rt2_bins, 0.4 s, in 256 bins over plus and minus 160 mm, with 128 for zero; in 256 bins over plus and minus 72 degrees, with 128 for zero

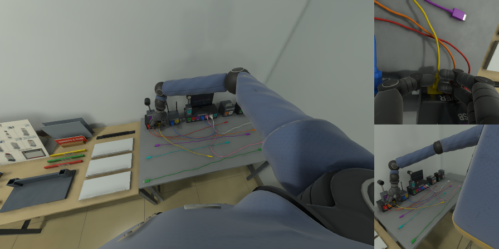R 804 73 827, 3 21 -98, -14 97 20, 6, tips 0 -15 158, 15 13 159, -15 13 159. Base. Head -12 50. Camera 134 -20 1624, 62 -13 -77, -21 -98 0

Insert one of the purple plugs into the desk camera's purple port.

0 127 128 128 128 128 128 217 128 125 128 128 129 128 128 130 128 128 128 128 128 128
